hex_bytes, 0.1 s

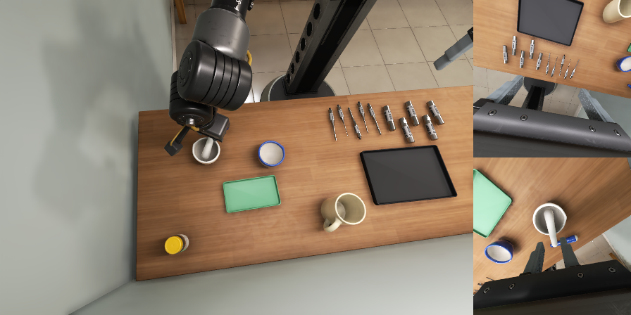R -46 526 238, 6 99 14, -92 0 39, 32. L 493 336 327, 0 100 0, -99 0 -12, 110. Camera 647, 5 95 31, 100 -5 0

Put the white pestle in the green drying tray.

8008008008088057F5B6A800800800800800800000
